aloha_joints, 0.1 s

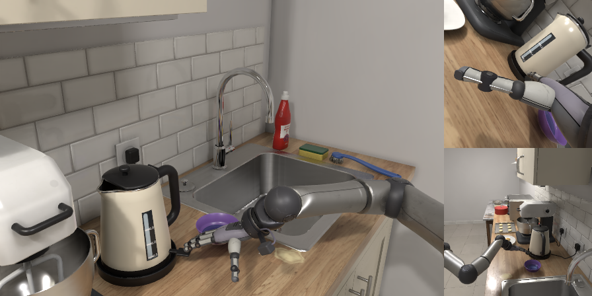R joints 145 98 42 114 -124 -68 52, 472 -412 944, 12 -1 -99, 87 -48 11, 81, tips 93 -9 55, 22 121 81, 4 129 86, -15 122 82. Torso joints 720. Camera 579 280 1493, -14 -92 -37, -99 15 1
[2.534, 1.704, 0.731, 1.982, -2.164, -1.182, 0.906, 1.00, 0.093, -0.009, 0.055, 0.022, 0.121, 0.081, 0.004, 0.129, 0.086, -0.015, 0.122, 0.082, 0.720]

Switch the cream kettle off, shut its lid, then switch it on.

[2.514, 1.718, 0.707, 1.982, -2.190, -1.144, 0.915, 1.00, 0.093, -0.010, 0.055, 0.022, 0.121, 0.080, 0.004, 0.129, 0.085, -0.014, 0.121, 0.082, 0.720]
